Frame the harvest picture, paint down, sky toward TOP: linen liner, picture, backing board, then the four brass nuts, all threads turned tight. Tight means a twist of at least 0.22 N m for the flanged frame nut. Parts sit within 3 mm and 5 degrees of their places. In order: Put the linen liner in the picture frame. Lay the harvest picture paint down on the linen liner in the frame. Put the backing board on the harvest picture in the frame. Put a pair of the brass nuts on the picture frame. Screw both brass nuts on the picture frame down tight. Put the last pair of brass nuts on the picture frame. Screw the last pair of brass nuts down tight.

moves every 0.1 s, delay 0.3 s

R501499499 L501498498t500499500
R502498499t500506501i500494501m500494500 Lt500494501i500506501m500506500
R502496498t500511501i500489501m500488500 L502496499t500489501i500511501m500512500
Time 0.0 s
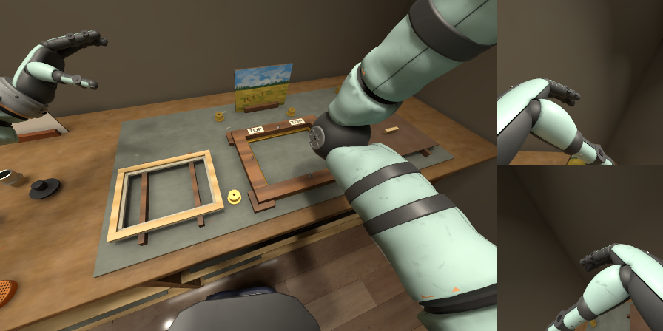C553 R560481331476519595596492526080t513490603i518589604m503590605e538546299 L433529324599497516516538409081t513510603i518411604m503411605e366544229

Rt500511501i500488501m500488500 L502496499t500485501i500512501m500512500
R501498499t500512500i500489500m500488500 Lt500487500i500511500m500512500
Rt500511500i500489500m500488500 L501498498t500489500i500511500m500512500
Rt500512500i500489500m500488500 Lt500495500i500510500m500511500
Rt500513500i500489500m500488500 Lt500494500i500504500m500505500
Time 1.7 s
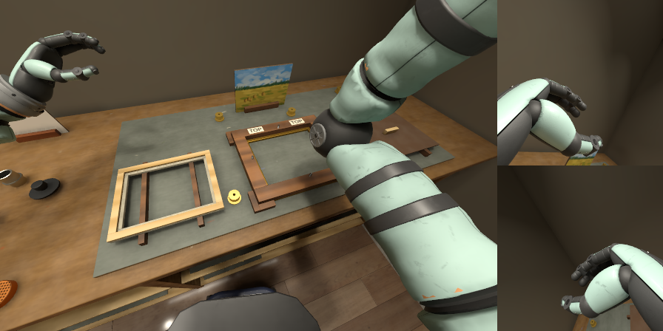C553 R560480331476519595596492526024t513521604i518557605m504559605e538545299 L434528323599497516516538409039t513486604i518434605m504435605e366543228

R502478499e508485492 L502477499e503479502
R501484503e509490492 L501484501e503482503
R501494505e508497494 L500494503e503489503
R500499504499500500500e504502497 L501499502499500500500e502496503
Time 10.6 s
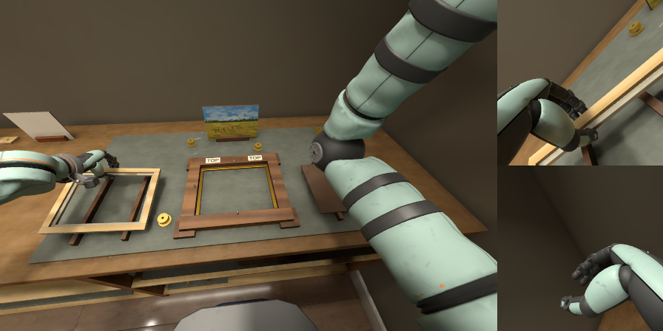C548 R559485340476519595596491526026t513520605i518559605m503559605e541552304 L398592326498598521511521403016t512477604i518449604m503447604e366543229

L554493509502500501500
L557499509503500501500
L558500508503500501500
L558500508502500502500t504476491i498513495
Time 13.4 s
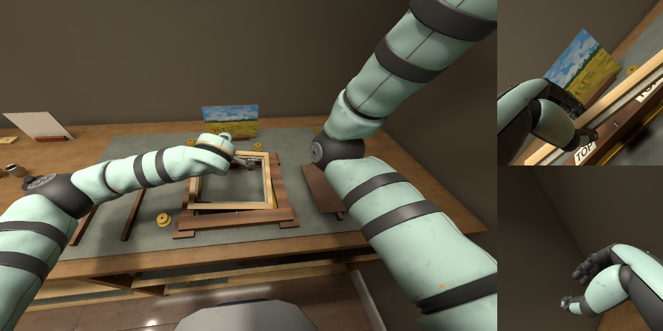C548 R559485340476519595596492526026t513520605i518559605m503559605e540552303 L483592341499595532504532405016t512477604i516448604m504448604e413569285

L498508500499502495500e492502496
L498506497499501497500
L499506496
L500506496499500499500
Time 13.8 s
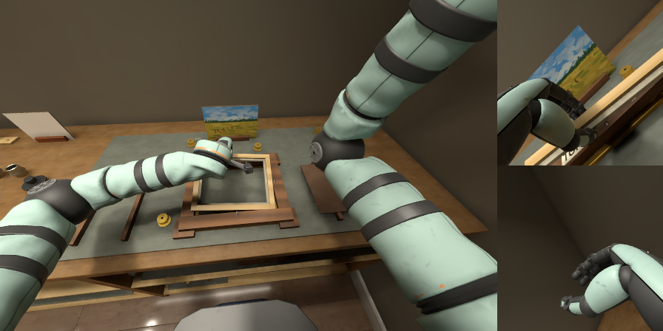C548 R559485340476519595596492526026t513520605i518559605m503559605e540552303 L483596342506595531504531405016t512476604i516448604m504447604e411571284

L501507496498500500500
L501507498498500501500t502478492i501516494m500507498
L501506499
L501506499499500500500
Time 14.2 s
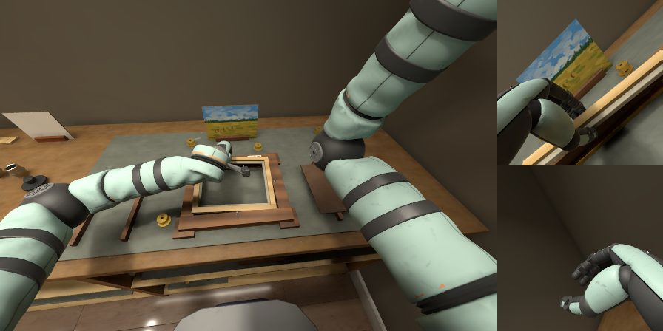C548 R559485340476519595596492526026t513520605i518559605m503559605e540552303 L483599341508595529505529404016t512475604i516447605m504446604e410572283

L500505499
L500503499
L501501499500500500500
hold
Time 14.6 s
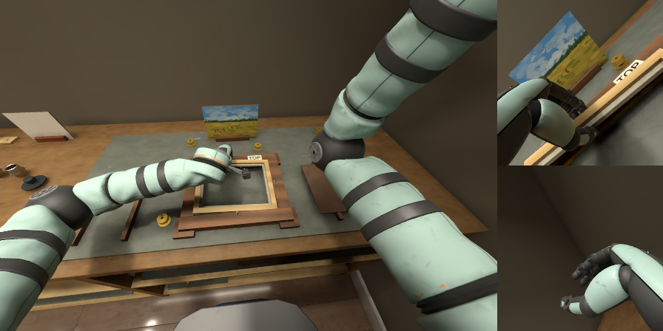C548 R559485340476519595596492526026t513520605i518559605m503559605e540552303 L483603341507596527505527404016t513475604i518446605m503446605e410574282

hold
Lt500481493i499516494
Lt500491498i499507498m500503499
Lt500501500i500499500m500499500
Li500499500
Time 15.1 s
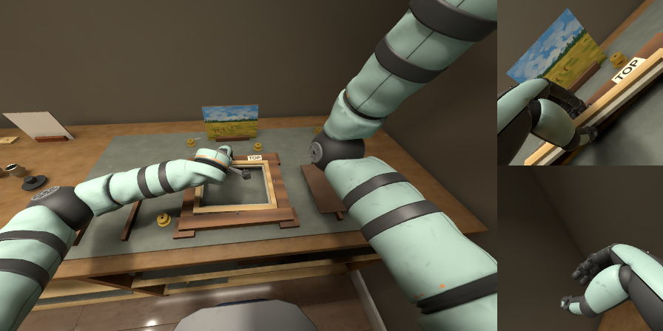C548 R559485340476519595596492526026t513520605i518559605m503559605e540552303 L483604342507596527505526404017t513475604i518446605m503446605e411574283

Lt500501500i500498500m500498500
Lt500502500i500498500m500497500
Lt500503500i500496500m500495500
Lt500505500i500496500m500494501
Lm500495500
Li499497500m500498500
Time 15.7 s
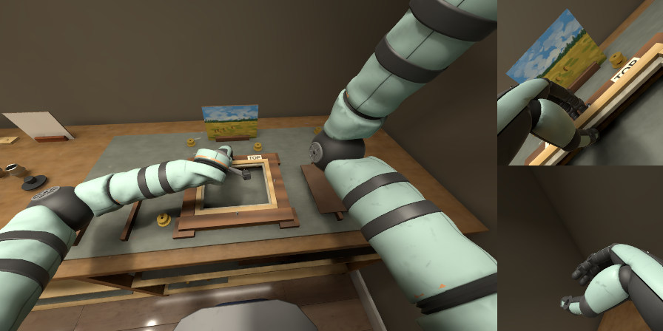C548 R559485340476519595596492526026t513520605i518559605m503559605e540552303 L483604341507596527505527404021t513477604i518443606m503444605e410575282

L500498499t499501500
L500488499i499500500
L500474499
L495461496500501501500i500501500e494478504
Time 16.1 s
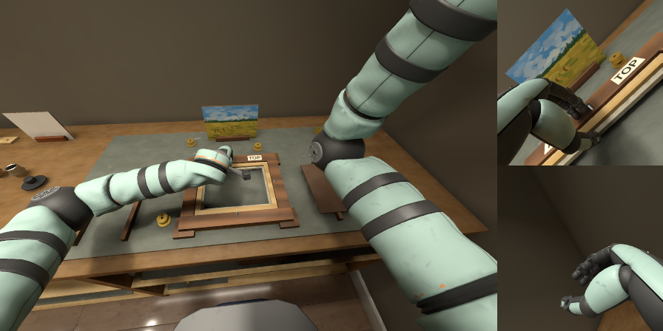C548 R559485340476519595596492526026t513520605i518559605m503559605e540552303 L483604341507596527505526404030t513482604i518439606m503439605e410575282

L488452493501503501500e486472502
L479451488502505501500e476472495
L470457483502507501500
L464461480502509502500
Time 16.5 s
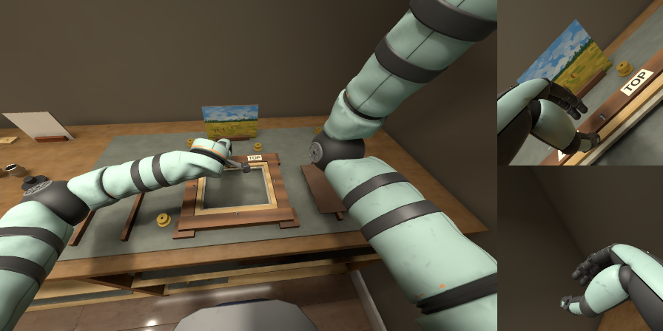C548 R559485340476519595596492526026t513520605i518559605m503559605e540552303 L482592341507596527503527404031t513482604i517439606m503439605e407566284

L461464479502509502500
L461465478502509502500
L461465478502510502500
L461465478502510502500
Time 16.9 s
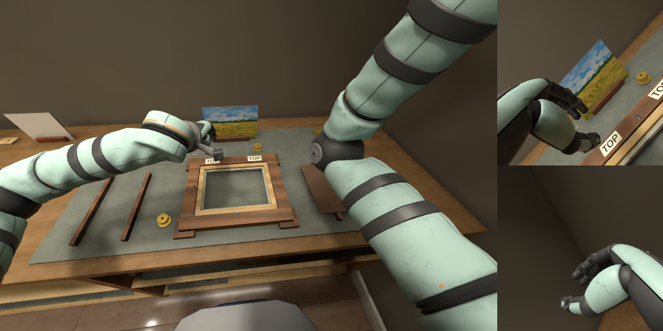C548 R559486340476519595596492526026t513520605i518559605m503559605e540552303 L468574334508595530492530405031t512482604i518439606m503439605e391556275

L460465479502509502500
L466470481502508502500
L475477485501506502500
L486485492500504501500
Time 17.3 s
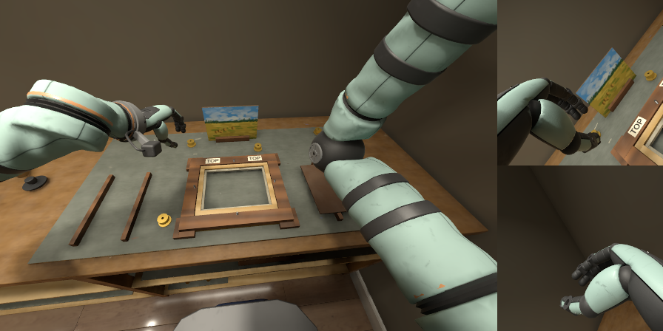C548 R559486341476519595596491526026t513520605i518559605m503559605e540552304 L451559324510594532477533408031t512482604i518439606m503439605e375546257

L495493497
L500498500500500500500
hold
hold
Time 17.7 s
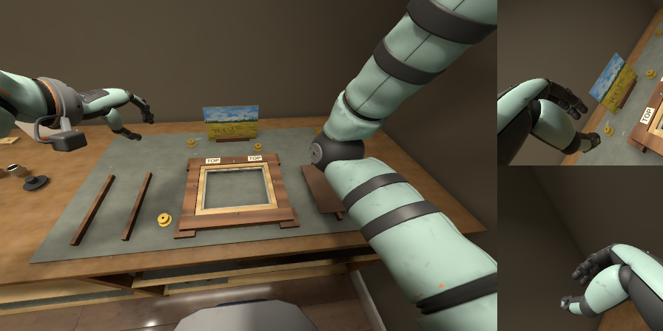C548 R559485341476519595596491526026t513520605i518559605m503559605e541552304 L442551320511594532470534411031t512482604i518439606m503439605e371541247

R497497500500499498500
R482493506500495492500
R458489516499489483500
R432490525498483473500e506498502
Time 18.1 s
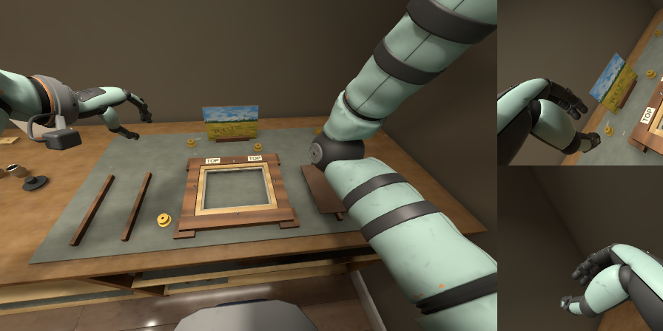C548 R559485341476519595596491526026t513520605i518559605m503559605e541552304 L442551320511594532470534411031t512482604i518439606m503439605e370541247

R409501532496478465500e510498502
R395521538492475460500e510497502
R393547540488473457500e510497502
R404576541484473458500e512499502
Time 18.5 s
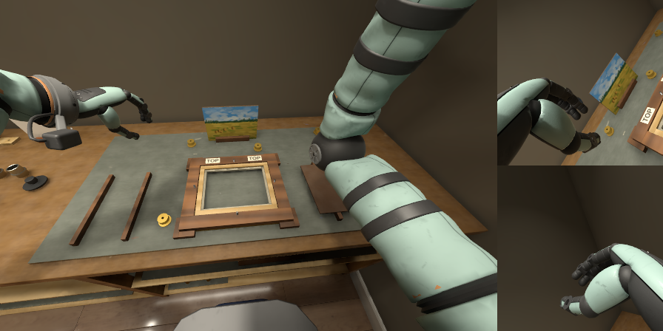C548 R540482348468528590586469540026t513520605i518559605m503559605e541551304 L442551320511594532470534411031t512482604i518439606m503439605e370541247

R427596541481476462500e513499502
R455605539479481467500e513499502
R482603535479487473500e512499502
R503590529482491480500e511499502
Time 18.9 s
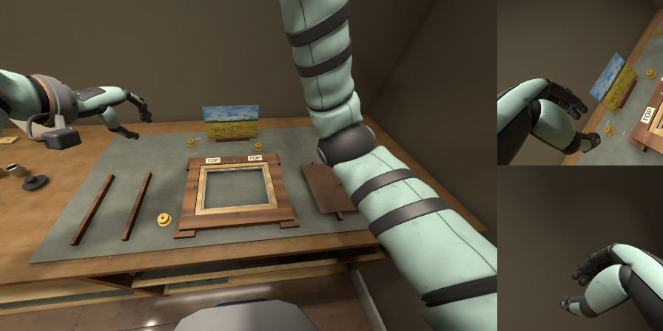C548 R495504364467564569534440572026t513520605i518559605m504559605e545550305 L442551320511594532470534411031t512482604i518439606m503439605e371541247

R515570522485495486500e510499501
R517548515490497491500e506499501
R512525508494499495500e502500499
R505508501e499499500
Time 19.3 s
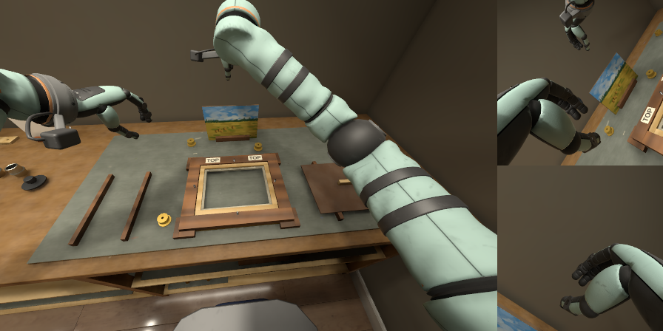C548 R485552380491592539494461592026t513520605i518559605m503559605e551549305 L442551319511594532470534411031t512482604i518439606m503439605e371541246

hold
hold
hold
R502505502497500500500
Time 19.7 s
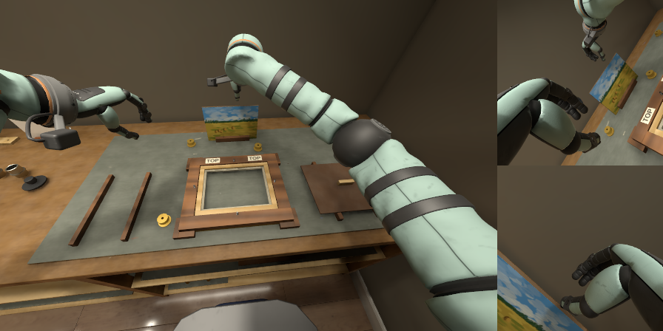C548 R489563383497595531490468594026t513520605i518559605m503559605e552549305 L442551319511594532470534411031t512482604i518439606m503439605e370541246

R501513504494500500500
R500520504494500500500
R500524504494499499500
R501523502
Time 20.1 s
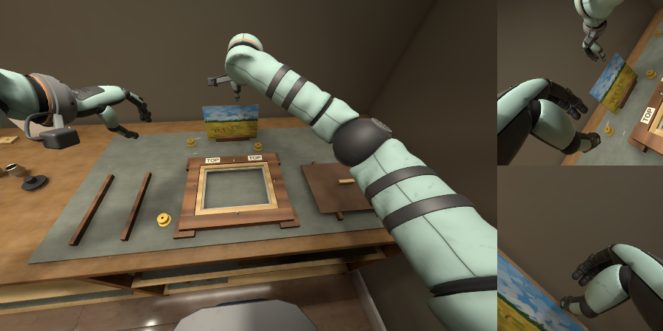C548 R489564384497596528490472595026t513520605i518559605m503559605e550549305 L442551319511594532470534411031t512482604i518439606m503439605e370541246

R502519500499500500500
R501513499
R501507498
hold
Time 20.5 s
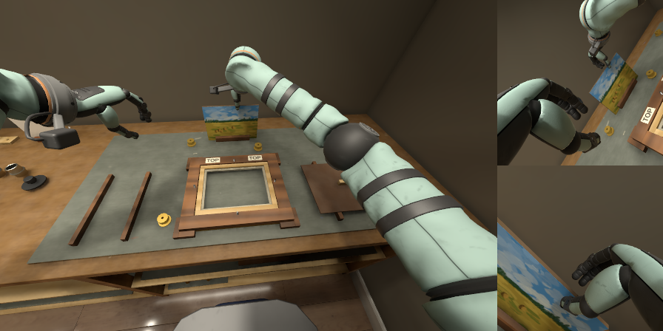C548 R489574386498598522489478597026t513520605i518559605m503559605e548552305 L442551319511594532470534411031t512482604i518439606m503439605e371541246

R501499498
hold
hold
Rt500503500i500497500m500497500
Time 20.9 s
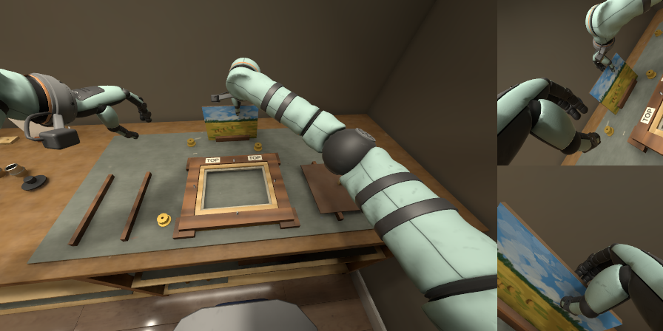C548 R489578386497598521489478597026t513520605i518559605m503559605e548554304 L442551319511594532470534411031t512482604i518439606m503439605e371541246

Rt500506500i500495500m500495500
Ri500495500m500495500
Rt500505500i500495500m500494500
Rt500505500i500495500m500494500
Rt500504500i500495500m500494500
Rt500505500i500495500m500494500
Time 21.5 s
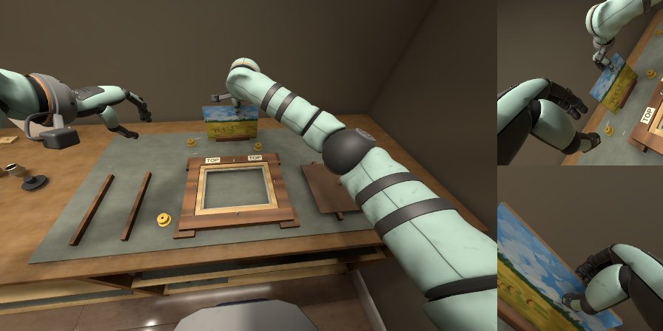C548 R489578386497598521489478597016t513526605i518554605m504554606e548554304 L442551319511594532470534411031t512482604i518439606m503439605e371541246

Rt500505500i500495500m500494500
Rt500505500i500494500m500494500
Rt499500500i500494500m500499500
Rt500505499i500497499m500498499
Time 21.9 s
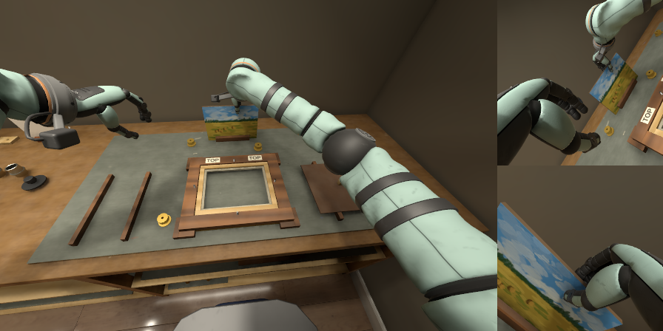C548 R489578386497598521489478597005t513530605i518548606m504547606e548554304 L442551319511594532470534411031t512482604i518439606m503439605e371541246

Rt501511496i499494497m500496497
Rt502518493i499491495m500494497
Rt502520492i499491495
R502497499 L503498499500501500500
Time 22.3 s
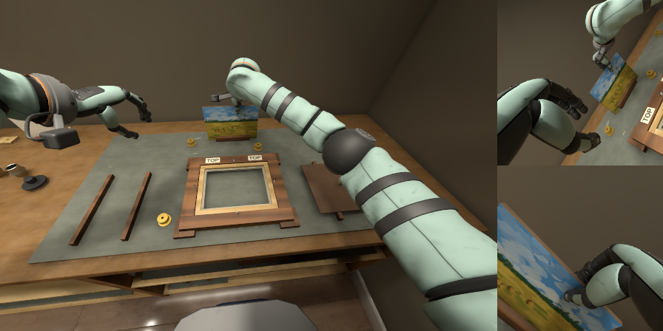C548 R489578386497598521489478597003t513530605i518545606m503546606e548554305 L442551319511594532470534411031t512482604i518439606m503439605e371541246

R502487499t502517493 L509498499500507500500
R502475497500499500500m501494497 L518498500500513501500
R503464488499491501500 L526498500500519501500
R505459479498481502500 L532498501499524501500
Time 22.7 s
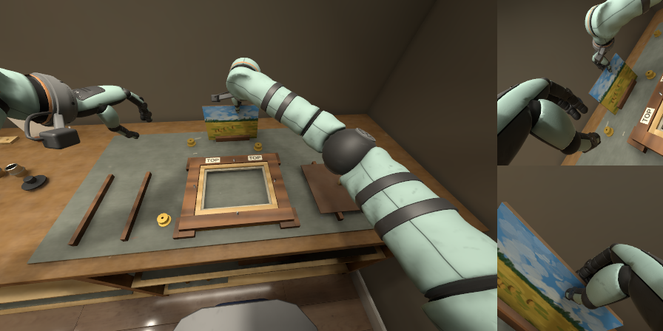C548 R489576386497598521489479597001t513532604i517546605m503546606e548553304 L443551319512594532466534412031t512482604i518439606m503439605e371541247

R509471468496469502500 L535497502499526501500
R510487459495460502500e540509498 L535497502500526501500
R509495455495456502500 L535498502500525501500
R505496454496455501500 L534498502499525500500
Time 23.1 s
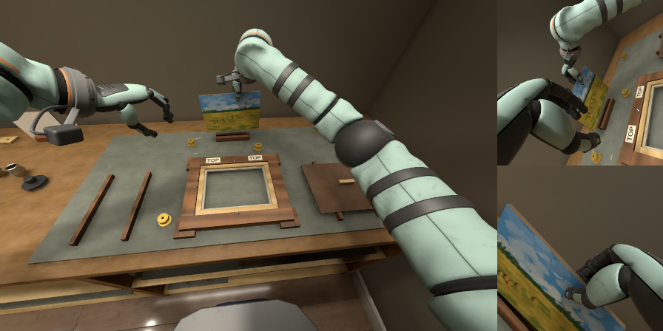C548 R490563380492598518470480593001t514533604i517546606m504545605e553550305 L454551320519595526442532425031t512482604i518439606m503439605e374545254

R500498452497455501500 L533498502499526500500
R496499451498455501500 L533498503500526501500
R493500451498456500500 L531497502500524501500
R493500453499459500500t500515494i500489495 L528498501500521501500
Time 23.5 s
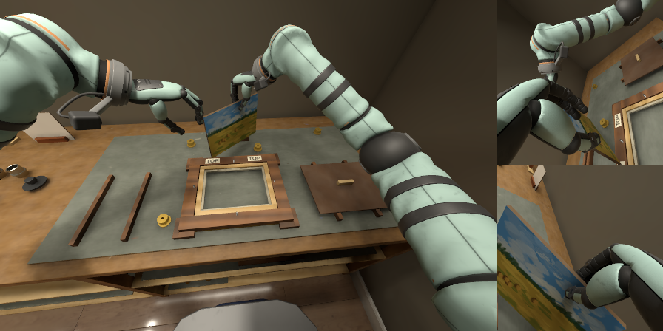C548 R491562358483599503415484550001t514533604i517546606m504545605e568556304 L471551322527595514415531457031t512482604i518439606m503439605e386552271

R494499463499467500500 L522498500500516500500
R496499474499477500500 L515498500500510500500
R498499485499488500500 L507498499500505500500
hold
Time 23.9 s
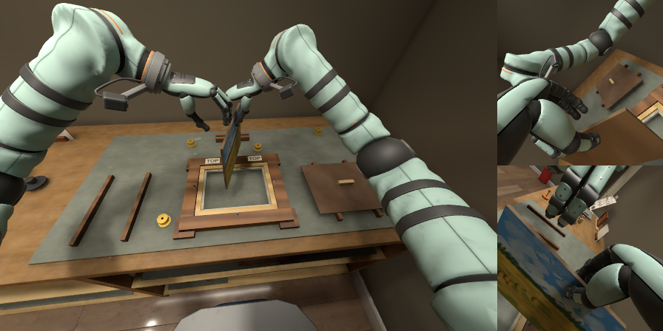C548 R489563339485599493401485495001t513532604i518546605m504545605e566558304 L483550323529596505405529486031t512482604i518439606m503439605e399552281

hold
hold
hold
hold
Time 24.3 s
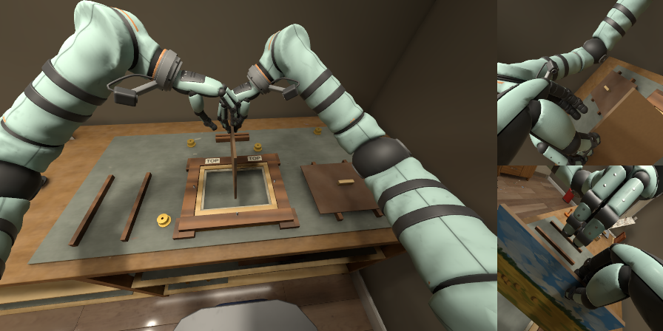C548 R488563335486599491402485485001t513532604i519546605m504545605e565558304 L485550323529596503405529490031t512482604i518439606m503439605e401552283

R500498498 L500499499
R499498498 L499499499
L499499499
hold
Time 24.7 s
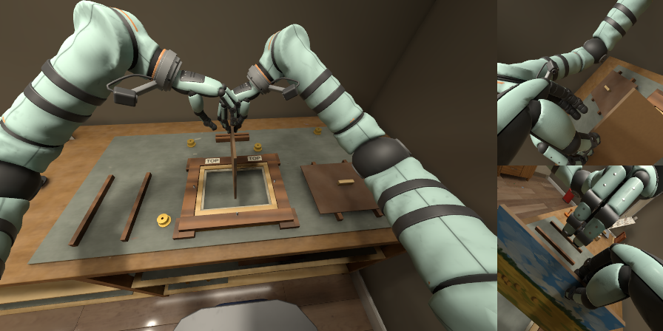C548 R488563335486599490402485485001t513532604i519546605m504545605e565558304 L485550323529596503405529490031t512482604i518439606m503439605e401552283

hold
L505506500499499506500t500498500i500503500m500502500
L510513500497498512500m500501500
L512518500497499512500t501492499i500506499m500502500
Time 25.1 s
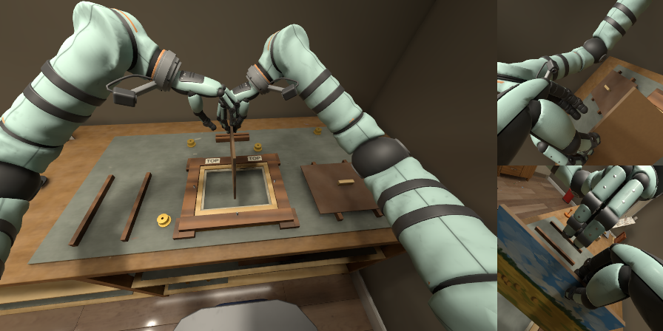C548 R488563335486599490402485485001t513532604i519546605m504545605e565558304 L484550323529596503405529490031t512482604i518439606m503439605e401553283

L511519500498499509500t500501500i500501500m501500500
L507515499499499505500t500495499i500504499m500502500
L503509499t500501500i500498500
L501504498t500497500i500502500m500501500
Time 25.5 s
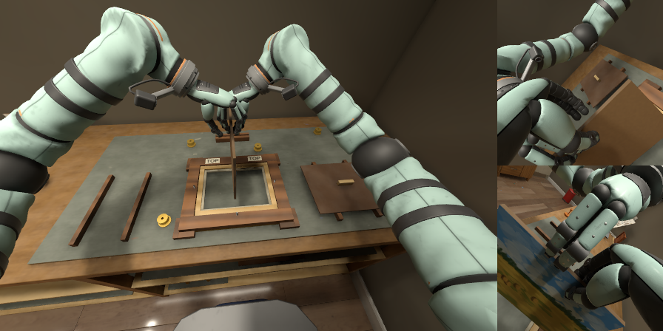C548 R488563335486599490402485485001t513532604i519546605m504545605e565558304 L488558323514599499402513487023t513478604i517444605m503440605e406550285

Lt501493499i500504499m500502499
Lt500502501i500499500m500501500
hold
Lt499501501i500500501m500501501
